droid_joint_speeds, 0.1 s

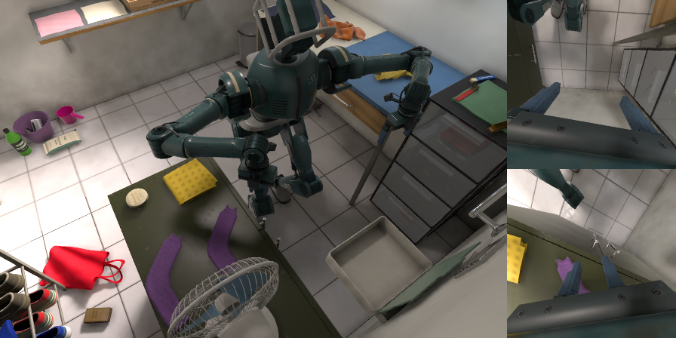R joints 102 63 -85 116 -77 99 -84, 391 -259 932, 1 4 -100, 65 76 4, 38. L joints 106 74 -90 122 -78 100 -131, 359 312 919, 0 0 -100, 0 100 0, 110. Torso joints 265. Base. Camera 881 -475 1754, -56 23 -80, 38 92 -1

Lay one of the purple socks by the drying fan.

[0.01, -0.01, 0.00, 0.02, 0.01, 0.01, 0.02, 0.66, 0.00, 0.02, 0.00, 0.01, 0.00, 0.00, -0.01, 0.00, 0.000, 0.217, 0.075, -0.34]
